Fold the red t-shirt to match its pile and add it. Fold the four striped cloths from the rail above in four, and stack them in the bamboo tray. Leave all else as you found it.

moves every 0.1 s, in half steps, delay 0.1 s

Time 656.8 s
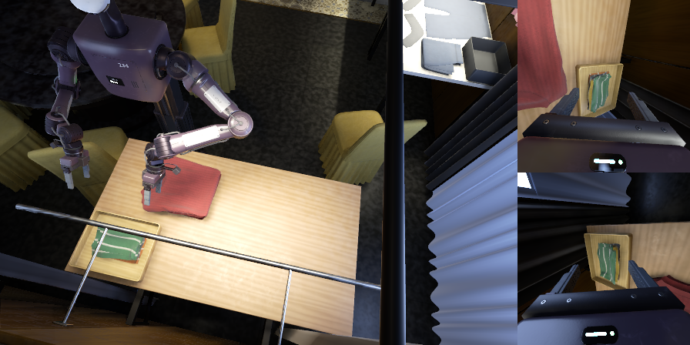C563 R318794389492580441516559579090e290771497 L398794372481580444483441421091e488732423

hold
hold
hold
hold
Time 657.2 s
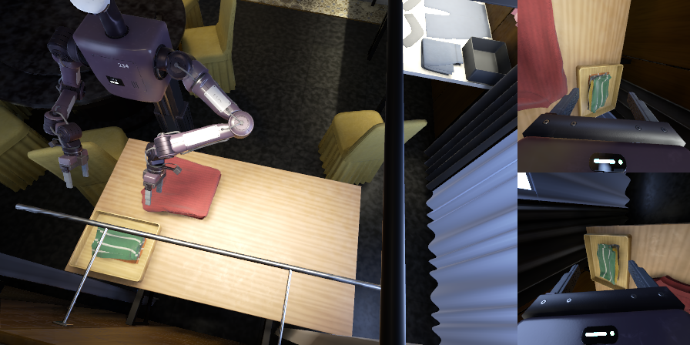C563 R318794389492581442516559579090e294773497 L399794372481581444483441421091e489732423

hold
hold
hold
hold
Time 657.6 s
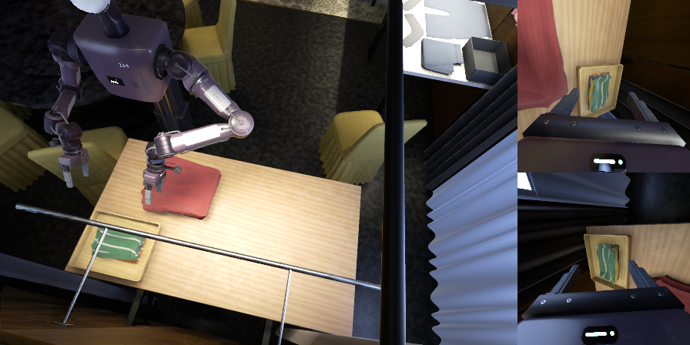C563 R318794389491581442516559579090e294773497 L399794372481581444483441421091e489732423

hold
hold
hold
hold
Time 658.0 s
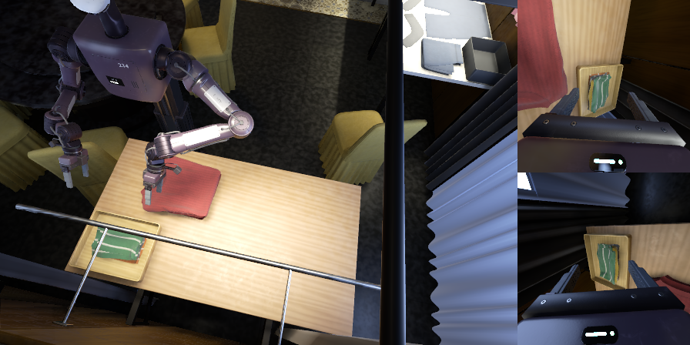C563 R318794389492581442516559579090e294773497 L399794372481581444483441421091e489732423

hold
L500498502
hold
hold
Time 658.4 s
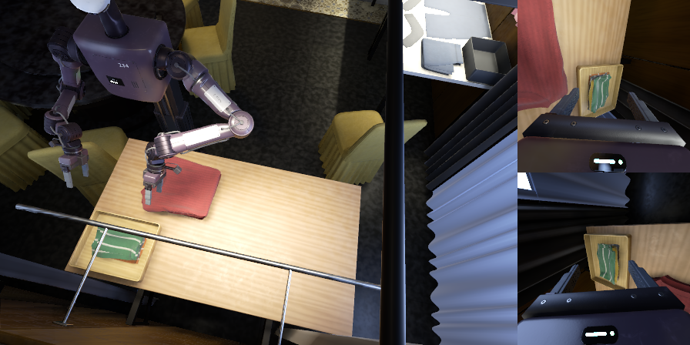C563 R318794389492581442516559579090e294773497 L399794372481581444483441421091e489732423

done
